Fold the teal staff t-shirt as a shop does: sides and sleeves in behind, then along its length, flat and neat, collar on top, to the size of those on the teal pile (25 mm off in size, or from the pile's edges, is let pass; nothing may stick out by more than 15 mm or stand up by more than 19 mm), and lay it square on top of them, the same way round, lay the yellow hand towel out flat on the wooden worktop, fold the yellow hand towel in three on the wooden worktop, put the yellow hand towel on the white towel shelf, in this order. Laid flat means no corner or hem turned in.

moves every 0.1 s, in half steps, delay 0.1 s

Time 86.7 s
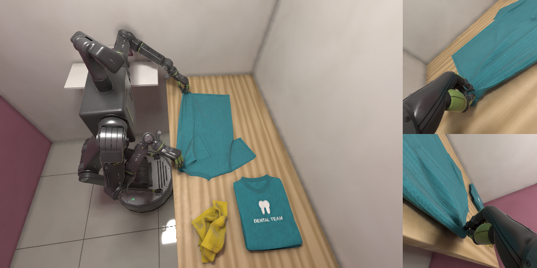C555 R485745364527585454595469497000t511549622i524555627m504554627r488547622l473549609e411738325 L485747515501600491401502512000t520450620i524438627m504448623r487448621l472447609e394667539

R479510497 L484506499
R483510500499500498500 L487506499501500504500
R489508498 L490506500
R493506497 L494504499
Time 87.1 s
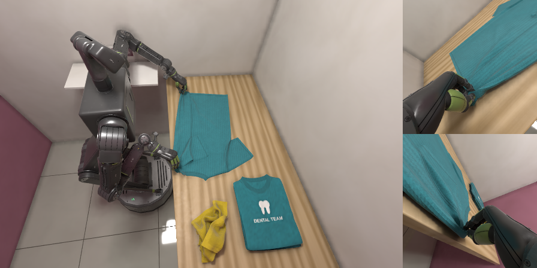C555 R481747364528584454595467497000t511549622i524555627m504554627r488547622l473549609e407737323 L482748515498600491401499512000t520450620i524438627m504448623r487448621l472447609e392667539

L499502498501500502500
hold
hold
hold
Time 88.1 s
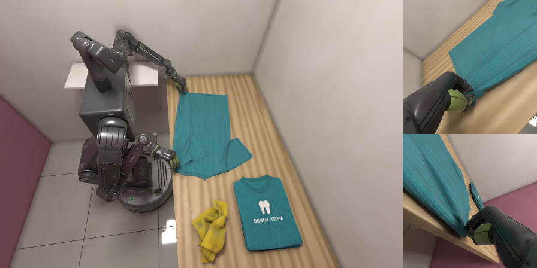C555 R481748364528584454595468497005t513541623i522560626m504561626r487558622l471561611e407736323 L481749515497600492401498512001t517456621i521438625m504441624r487439622l472438610e393667539

Rt505474503i498514499m501511500r501510499l501512499 Lt496529504i499492499m500483502r500491499
Rt501487501i499506499m500506499r500509500l501507499 Lt498518502m500491501r500493500
Rt500496500 Lt499506501i500498500m500497500
Rt499501500 Lt500499500l500499500
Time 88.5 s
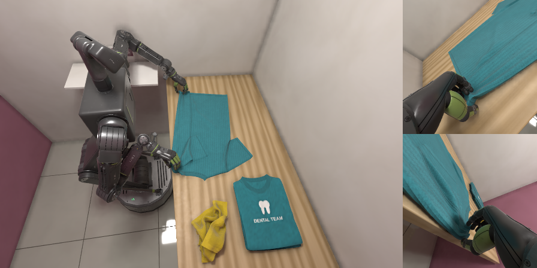C555 R481748364528584454595468497032t516523624i521570626m504569625r488568622l472571609e407736323 L481749515497600492401498512034t515478624i521430625m504429625r487431621l472429609e393667539

hold
Lm500501500
R502496499t500497500i500503500m500503500r500503500l500503500 L502494499t500502500i500497500m500498500r500497500l500497500
R502490499t500497500 L501486497
R502488499l500503500 L501476497
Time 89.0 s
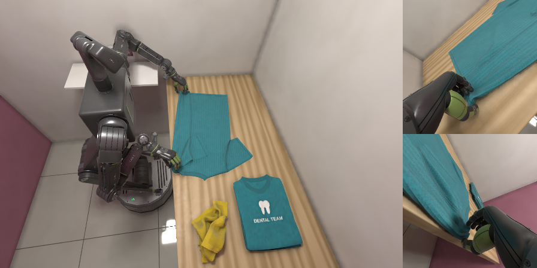C555 R481746364528584454595468497035t515522624i521572626m504572625r487572622l472574609e407737324 L481747515497600492401498512035t515478624i521428625m504428625r487428622l472426609e392667538

L502468499
L502472499
hold
L499496498
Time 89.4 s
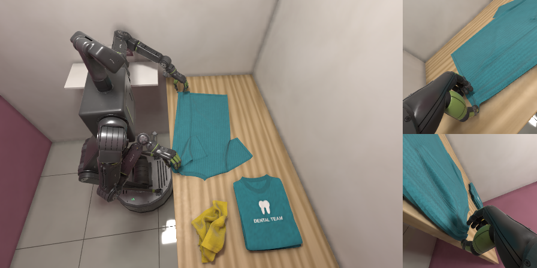C555 R481746364528584454595468497036t515521624i521573626m504572625r487573622l472575609e407737324 L481743515497600492401498512036t514478624i521428625m504428625r487427622l472426609e390668538

hold
hold
R509494499502500499500t500493500i500507500m500507500r500507500l500507500 L506494498t501507500i500493500m500493500r500493500l500492500
R519488499501500497500 L512488499
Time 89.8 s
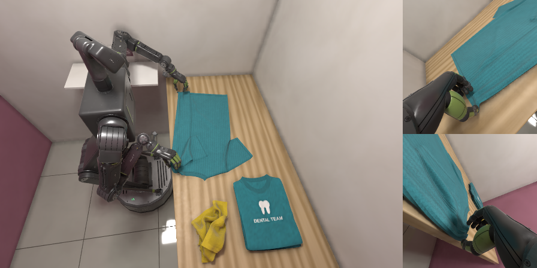C555 R481746364528584454594467497038t515520624i521574626m504573625r487574622l472576609e407737324 L481742515497600492401498512038t515479624i521426625m504427625r487426622l472424610e390668538

R532482500499500496500 L519484499
R541478503501500494500e539512515 L524480500t500503500
R551474507 L534478501502498499500
R559472508500500500500 L546476500502496496500
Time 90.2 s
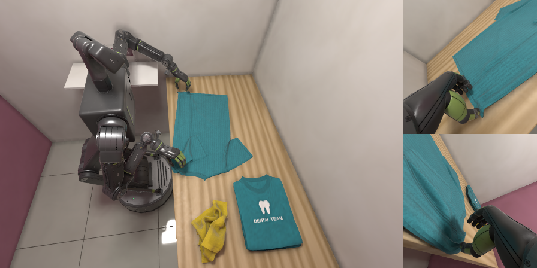C555 R490741365531584455593464497050t515515624i521579626m504579625r487579622l472582609e415740328 L486738515497600492401498511050t515485624i521421625m504421625r487420622l472418609e394666539

R562472513499500503500 L556474500502496496500
R563472518e555516559 L562474499504496495500
R562474520501500502500e557512558 L563478496504494495500
R559476523 L561480497504494495500
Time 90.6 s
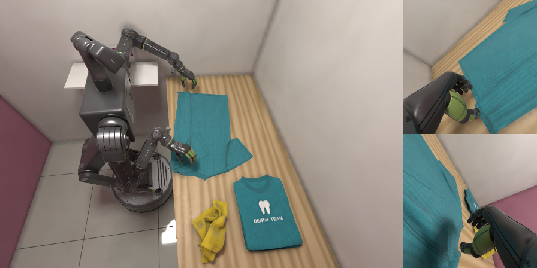C555 R503735369529584455594466497050t515515624i521579626m504579625r487579622l472582609e428743340 L500733515501600494400501508050t515486624i521421625m504421625r487420622l472418609e405664539

R559480523501498502500 L558484497504496495500
R559484523502498503500 L553488496
R557486524506498501500 L547492497503498498500
R557488524508498502500 L545492498502498496500
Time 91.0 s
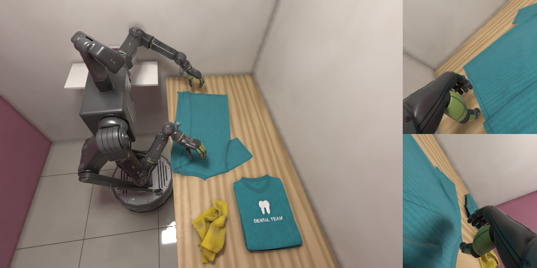C555 R517732374527586456595468497050t515515624i521579626m504579625r487579622l472582609e440743349 L512731515503600496400504506050t515486624i521421625m504421625r487420622l472418609e416662539

R557490527511496502500 L542492498502498496500
R556490529511496502500e547486526 L541494496
R555490528510496500500 L538494496502498496500
R555490530510496500500 L538494496
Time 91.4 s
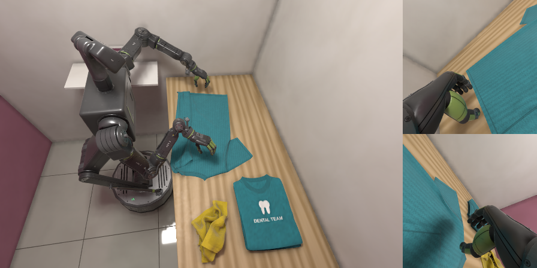C555 R530730381526589464596471497050t515514624i521579626m504579625r487579622l472582609e451740356 L521730515506600497400506504050t515486624i521421625m504421625r487420622l472418609e424661537

R554490533511496502500e549480522 L535494495
R554492536511496502500e559474508 L534494496502498499500
R555494535511498502500e563470496 L534496496503498498500
R554494536511498502500e562466492 L531496496502500496500
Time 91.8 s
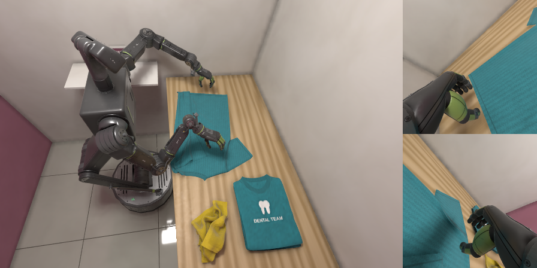C555 R544729391525593472596473497050t515514624i521579626m504579625r487579622l472582609e463734358 L531730514507600499400507503050t515486624i521421625m504421625r487420622l472418609e431661535

R546494532510496500500e555468492 L525496495502500496500
R536496528510496500500e542472493 L519496496
R527496522e530478499 L512496497
R519496514504498499500e522482500 L508496497
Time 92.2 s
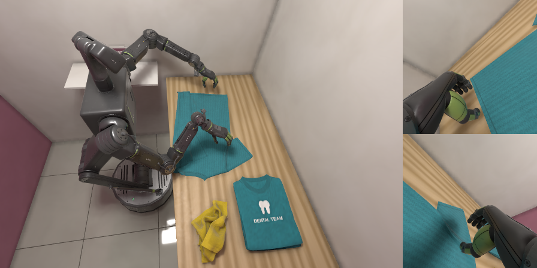C555 R551728396525594478597474497050t515514624i521579626m504579625r487579622l472582609e473728357 L535730514508600499400508503050t515486624i521421625m504421625r487420622l472418609e435661533

R509498506e512492499
hold
L498496497
hold
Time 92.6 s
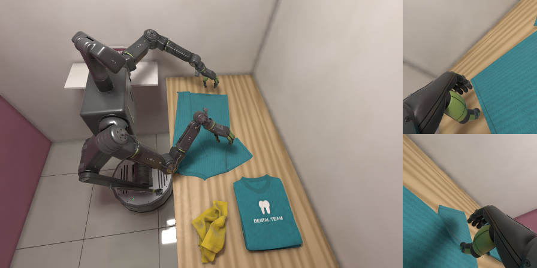C555 R552728397525594479596474497050t515514624i521579626m504579625r487579622l472582609e474727357 L535730514508600499400508503050t515486624i521421625m504421625r487420622l472418609e436661533

hold
hold
hold
L498496497
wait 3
B503500500
B514499500
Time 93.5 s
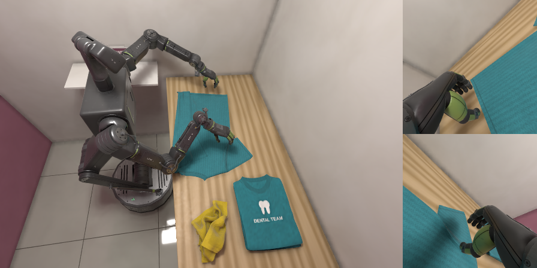C555 R552728397525594479596474497050t515514624i521579626m504579625r487579622l472582609e474727357 L535730514508600499400508503050t515486624i521421625m504421625r487420622l472418609e436661533

R501498497 B527498500
L506504498500498500500 B538497501
B543496501
B541496500
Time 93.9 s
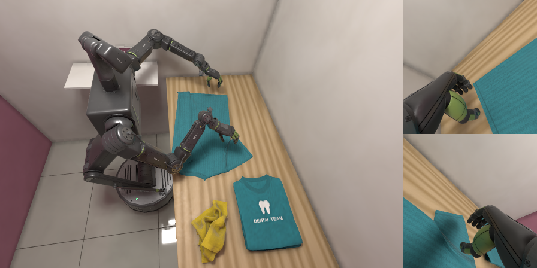C555 R568728399525594479596474498050t515514624i521579626m504579625r487579622l472582609e489727358 L550730516509600499400509502050t515486624i521421625m504421625r487420622l472418609e451661534

B533497500
B521499500
hold
hold
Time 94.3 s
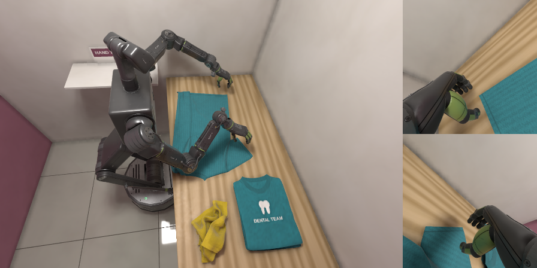C555 R578729400525595479597474498050t515514624i521579626m504579625r487579622l472582609e499727359 L561730517508600499400508502050t515486624i521421625m504421625r487420622l472418609e460661536

hold
L502498496
hold
hold
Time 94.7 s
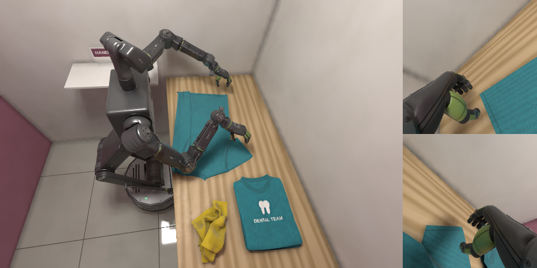C555 R576728400525594479596474498050t515514624i521579626m504579625r487579622l472582609e499727359 L559729517509600499400509502050t515486624i521421625m504421625r487420622l472418609e460661536

hold
hold
hold
hold
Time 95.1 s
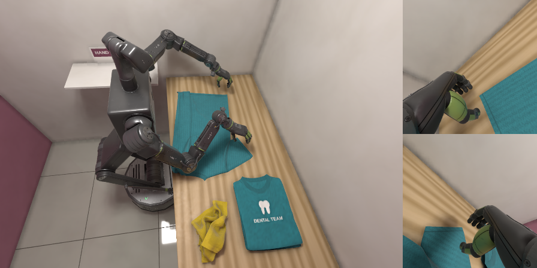C555 R577728400525594479596474498050t515514624i521579626m504579625r487579622l472582609e499727359 L560730517509600499400509502050t515486624i521421625m504421625r487420622l472418609e460661536

Re507494493
Re525480469
Re541464450
Re545456445
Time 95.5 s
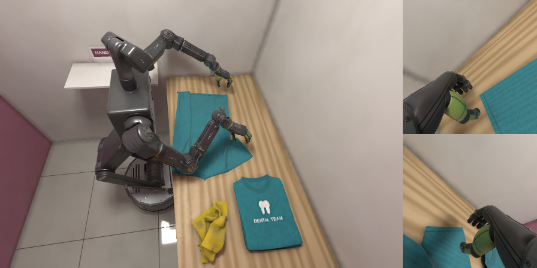C555 R577728400525594479596473498050t515514624i521579626m504579625r487579622l472582609e503723353 L560730517509600499400509502050t515486624i521421625m504421625r487420622l472418609e460661536

Re545450450
Re543446453
Re541442460
R499500498e537438465
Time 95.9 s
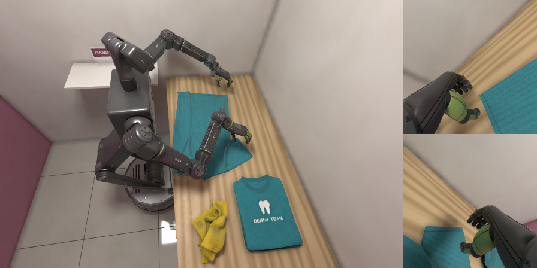C555 R577728400526594479596473498050t515514624i521579626m504579625r487579622l472582609e513711343 L560730517509600499400509502050t515486624i521421625m504421625r487420622l472418609e460661536

Re536436471
R498498497e534432475
Re530432480
Re527430486
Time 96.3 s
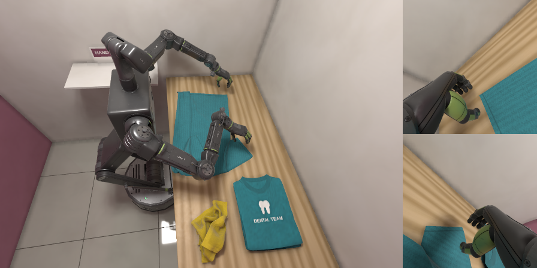C555 R577728400526594479596473497050t515514624i521579626m504579625r487579622l472582609e520697337 L560730517509600499400509502050t515486624i521421625m504421625r487420622l472418609e460661536

Re525430490
R499498498e522430497
R498498497e517436500
R499498496e509462499
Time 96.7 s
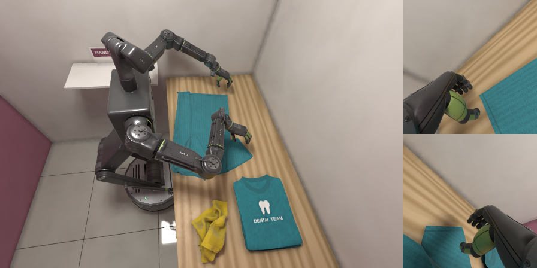C555 R577728400526594479596473498050t515514624i521579626m504579625r487579622l472582609e524682336 L560730517509600499400509502050t515486624i521421625m504421625r487420622l472418609e460661536

hold
hold
hold
R501500494502500503500t500502500i500498500m500498500r500498500l500498500 L499500496t500496500i500502500m500501500r500502500l500502500
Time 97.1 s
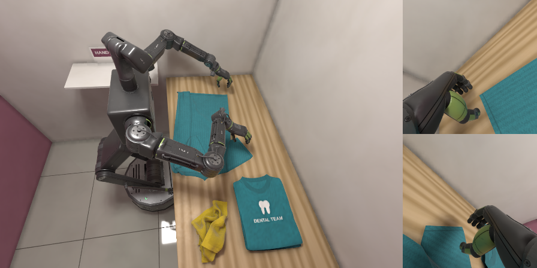C555 R577728400526594479596473498050t515514624i521579626m504579625r487579622l472582609e525680336 L560730517509600499400509502050t515486624i521421625m504421625r487420622l472418609e460661536

R506504491505500507500 L501504494501500502500t500490499i500504500m500503500
R513510487508500512500 L503508491501500504500t500495500i500502500m500501500
R516516484510498515500 L504512488501500504500t500501500m500501500
R521520481513498515500 L504518488502500506500
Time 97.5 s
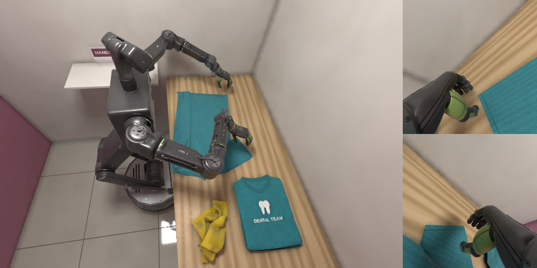C555 R580731398518597484598481497046t515516624i521578626m504577625r487578622l472580609e524681333 L560732515506600500400506502042t515480624i521423625m504423625r487422622l472420609e462661535

R521524481514498517500 L504522488500500507500t500504500
R519528482515498519500 L504526488500500507500
R518532483515498519500 L504530488502502506500
R516534484513500515500 L503532491501502504500
